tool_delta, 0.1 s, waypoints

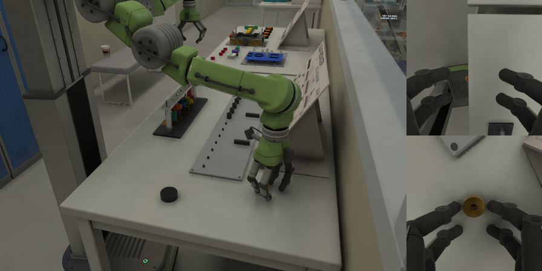R 155 528 663, 0 100 1, 77 0 64, 34, tips 18 -25 146, 18 25 146, -18 25 146, -18 -24 147. L -67 374 1573, 0 100 0, 95 0 -30, 59, tips 18 38 138, 18 -37 138, -18 -38 138, -18 38 138. Base. Camera 544, -1 49 87, 100 3 0

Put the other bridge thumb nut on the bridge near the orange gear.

R500500501501499500483t500511500i500489500m500490500r500511500 L500501500500500500501t500501500i500500500m500500500r500500500 B500500500
